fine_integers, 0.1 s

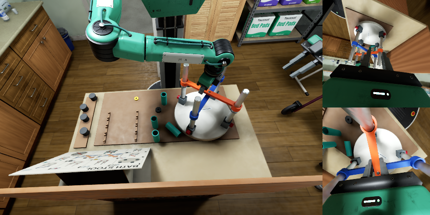R 481 87 211, -9 -10 -99, -75 66 0, 20. L 515 398 314, 8 -63 -77, 99 13 0, 32. Base. Camera 916 -107 766, -54 0 -84, 8 100 -5
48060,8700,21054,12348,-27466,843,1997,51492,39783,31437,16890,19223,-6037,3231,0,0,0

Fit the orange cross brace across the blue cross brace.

48079,8672,19855,12356,-27479,831,1501,51483,39797,31440,16891,19222,-6033,3231,6,5,2
